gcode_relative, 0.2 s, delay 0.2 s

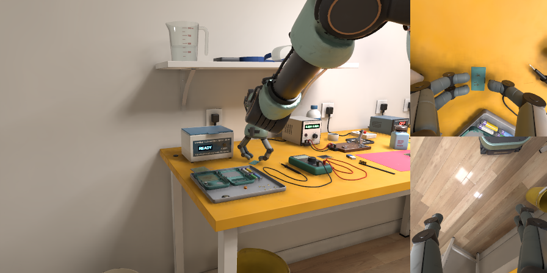R 545 -237 -6, 0 0 -100, 0 100 0, 126, tips 0 -75 146, 12 74 147, -12 74 147. L 574 498 12, 0 0 -100, -18 -98 0, 28, tips 0 23 130, 12 -22 131, -12 -22 131. Camera -399 257 327, 89 41 -22, 42 -91 -1

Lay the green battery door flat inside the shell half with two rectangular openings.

T2 G91 G1 X0.0 Y-0.1 Z-4.1 A0.0 B0.0 C0.0 S28.2
